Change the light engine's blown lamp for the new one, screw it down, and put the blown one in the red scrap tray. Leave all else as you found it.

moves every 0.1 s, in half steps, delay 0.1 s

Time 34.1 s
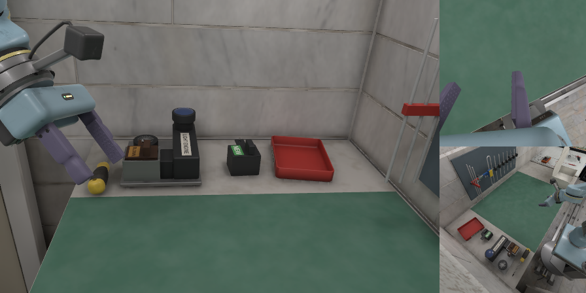C527 R471549331561574471485475404072e376475310

hold
B500505500
B500516500
B500526500
B500527500
B500516500
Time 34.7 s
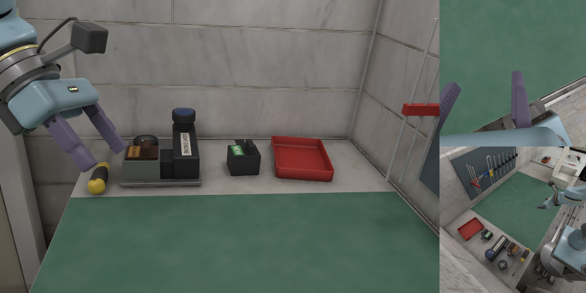C527 R470549339561574471485475404072e375475316

hold
hold
hold
hold
hold
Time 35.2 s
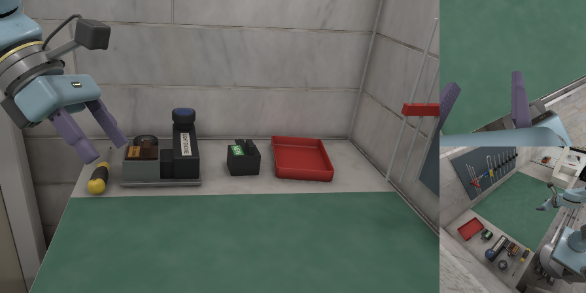C527 R470549341561574471485475404072e375475320

hold
R500502500503502501500
R498506501505506502500
R496510502508510503500
R495514503511514503500
R493518504515520503500
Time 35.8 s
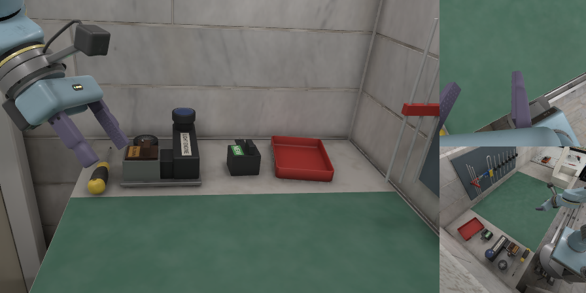C527 R469551341558576471480479404072e375475320

R491522505519526506500
R488526507522530507500
R487530509524536508500
R483534511527542508500
R481536515531546511500
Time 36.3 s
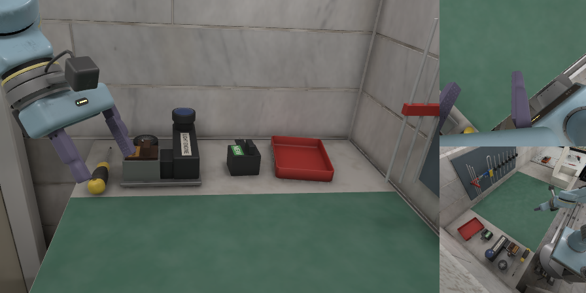C527 R466558343545585472454496411072e380475322

R478536518531550511500
R477536521529556512500
R476538526528562515500
R471536531529566516500
R469534536527568517500
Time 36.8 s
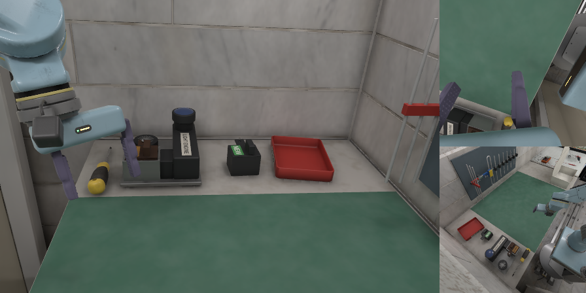C527 R459568349521596480415508448072e387475326

R470534538524572519500
R471532544523576522500e533506528
R472528549521578523500e528506532
R467526562520592526500
R472526567518594529500
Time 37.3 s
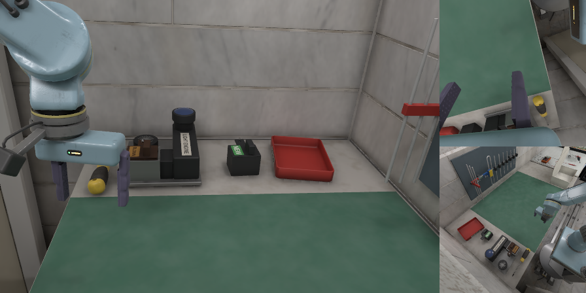C527 R451576360494600495401494515072e395476332

R478520561515588528500
R483514563510584528500e524510537
R487512566510584531500e522512542
R491510568508582532500e521512539
R499506566506580533500e521514536
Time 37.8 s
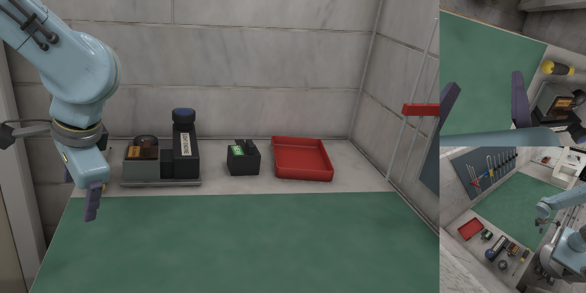C527 R446580378472594521450467580072e403479342

R502504569504578534500e520514537
R506502567505576536500e516514539
R510500562505572536500e513514538
R517500561504570534500e512514536
R519498558504566534500e510514536
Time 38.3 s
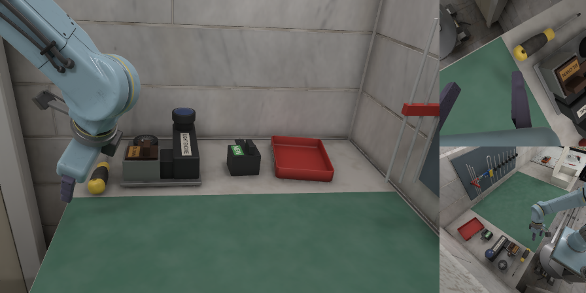C527 R447581396467582547527460588072e408483353

R522496554506560533500e507516535
R524496550506556533500e506516533
R525496548507554530500e505514531
R525494543506550529500e502512530
R524494537508544528500e502512526
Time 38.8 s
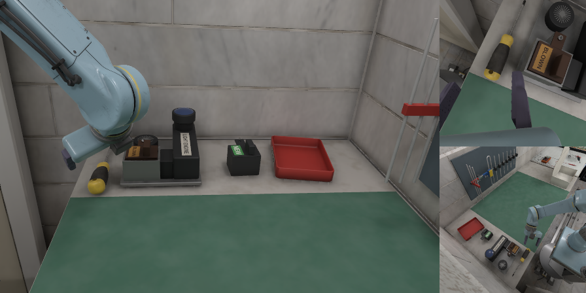C527 R454580411475570567579475556072e409487362

R522496534509538525500e501512524
R522494529507534521500e500512522
R520494526508530519500e500510521
R518494522507526517500e499508516
R516496518506522515500e499508514
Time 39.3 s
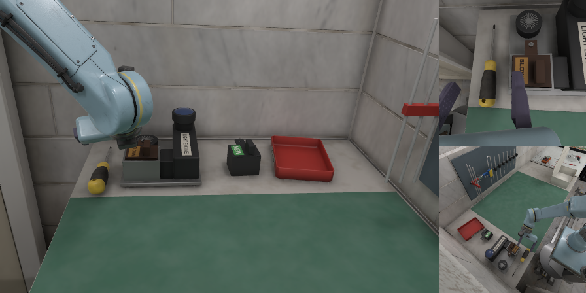C527 R460579419485561578597492525072e410490369

R512496514506518511500e498506513
R510496511504512507500
R505496506503508505500
hold
R500500500
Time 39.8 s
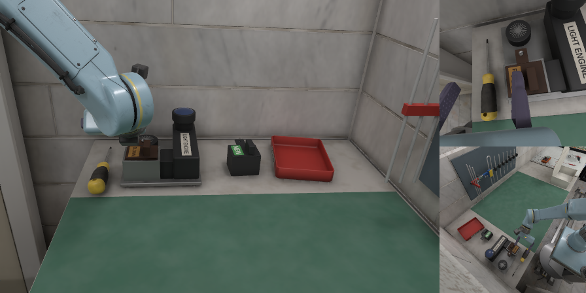C527 R462578422490558581599500512072e409492372

hold
hold
R491510500500500500478
R480520497
R466532495
R456540494
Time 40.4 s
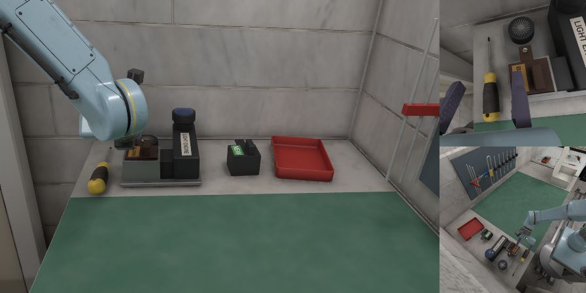C527 R460580422490557581599500512059e409492372

R463534495
R475524495
R480522497
R480530497
R485548497
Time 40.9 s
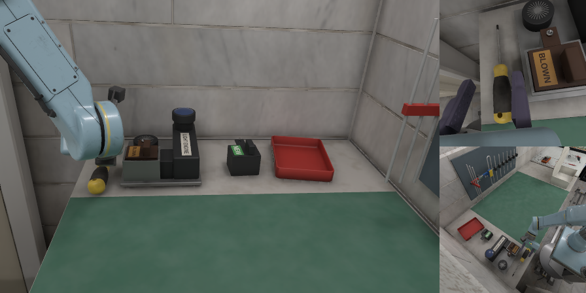C527 R451589420490558581599500512050e408493374

R490564498e526542545
R493562499e526542545
R495546498e521532532
R495530498
R494522501
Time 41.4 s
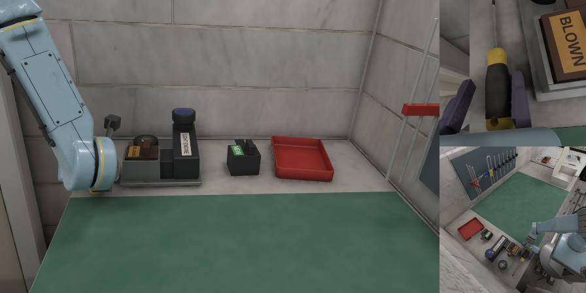C527 R449603420490558581599500512050e414502384

R497512499
hold
hold
R500498500500500500473
hold
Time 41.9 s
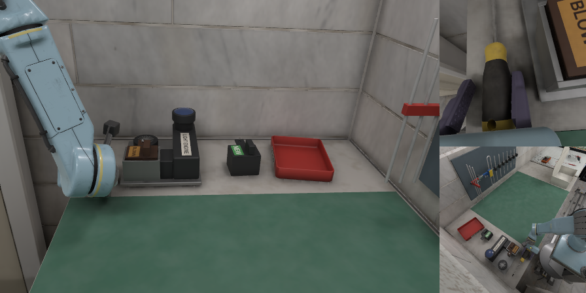C527 R448605420490558581599500512050e415504386

R500500500
hold
hold
hold
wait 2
R500490500
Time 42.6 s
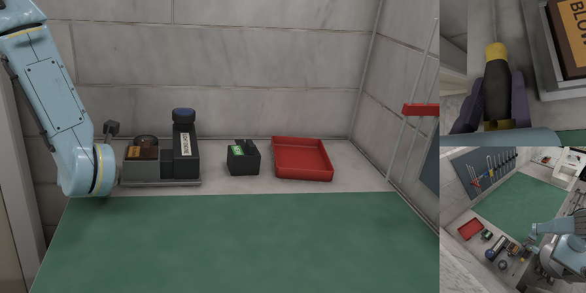C527 R448605420490558581599500512033e415504386

R499476498499502503500
R495460482490508515500
R492452463481514528500
R489452454473518539500e458458459
R492460450467522545500e462468466
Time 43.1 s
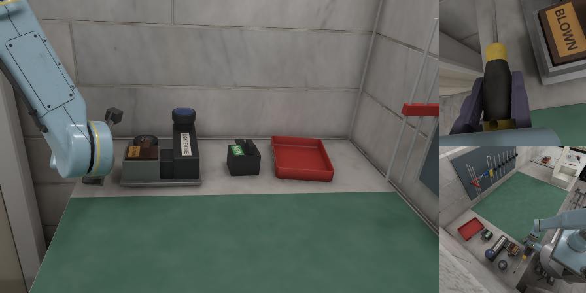C527 R447596414487564576599515504033e410496378

R492462450464524548500e473472467
R495460448465524550500e484478470
R501460454465524550500
R504462457463526549500
R508460460462526547500
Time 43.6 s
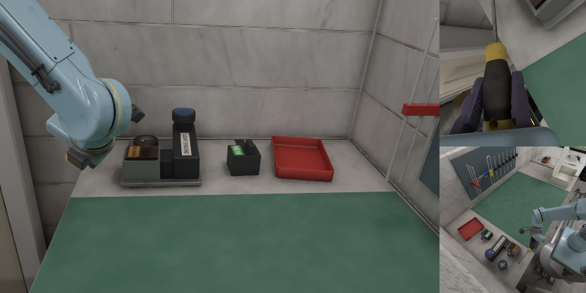C527 R446585401469577556580553472033e403489370

R508456464459528547500
R507452471453530540500
R506452481451530531500
R505454488448530525500
R508458494447530524500
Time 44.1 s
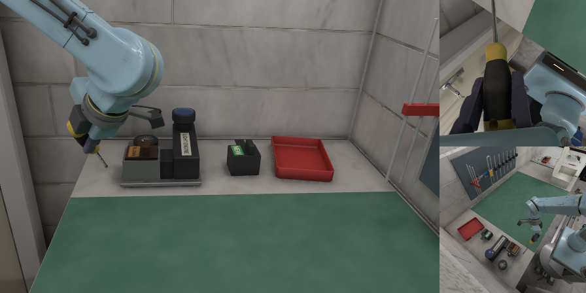C527 R448573393453582532546554430033e403489370

R512462498447530524500
R519468501447530524500
R524478503447530524500
R524490503453528522500
R522504502462522518500
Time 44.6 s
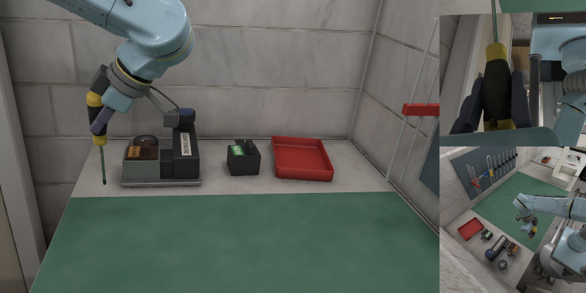C527 R453564393440580505514516402033e407495378

R517518502473516512500
R508524503488508507500
R503526501
R500522500
R500518500
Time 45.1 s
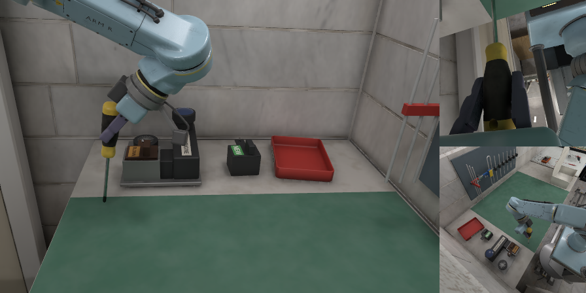C527 R456569393434575498503500400033e414502384

R500510500
hold
hold
hold
R497508499
R498512501
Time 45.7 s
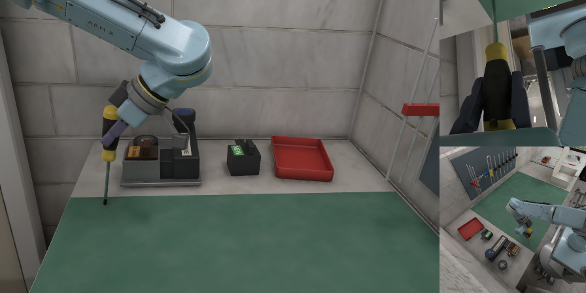C527 R456570393434575499503501400033e415503385

R498512501
hold
hold
R498512501499500494500
R498512501498500488500
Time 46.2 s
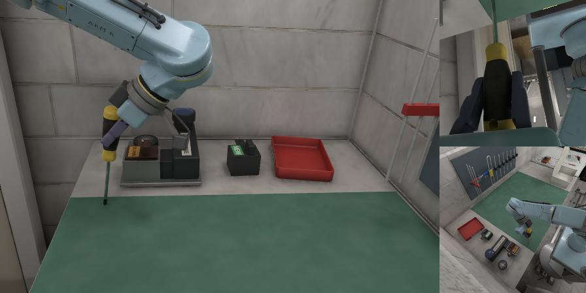C527 R456571393434575499503501400033e415503385

R498512501499498480500
R499512503499498473500
R499512503501500468500e439504530
R500512504501500463500e434506530
R502510504501500463500e433506526
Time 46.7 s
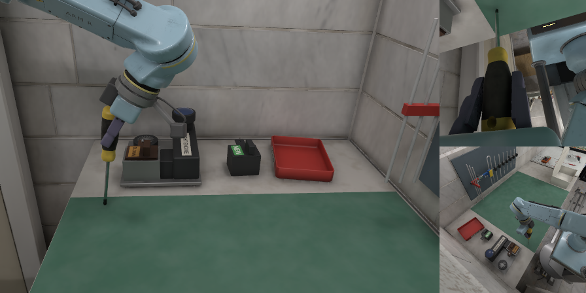C527 R457571393451587499503500400033e406503388

R502510504501500463500e435506523
R502510504501500463500e435508523
R502508504502500465500
R504508503503500467500
R504508503503500467500
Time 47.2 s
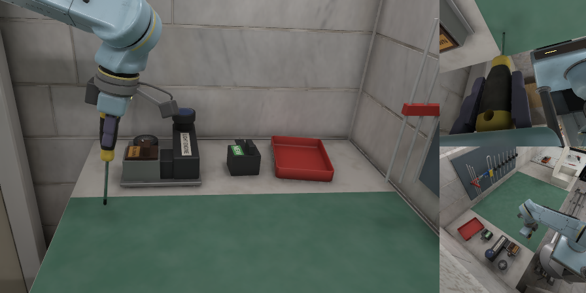C527 R458572393480598499503500400033e390504393

R501506502502500474500
R501504502501500484500
R504496503500500491500
R501482502
R500456500501498497500
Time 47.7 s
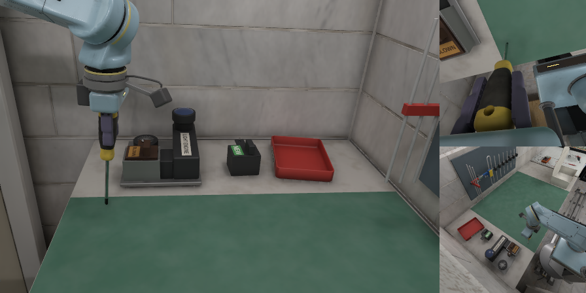C527 R458571393495600500503500400032e380506396

R500432500502496499500
R499412503501486497500
R499404512502474495500
R506420542503464494500
R513448577503460494500
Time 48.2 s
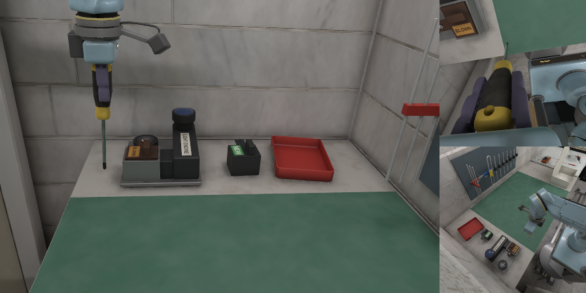C527 R458550396499600501518501402032e378497386

R519478601502464495500
R520494607502466495500
R521502609503466494500
R518502603503468494500
R517508593503472494500
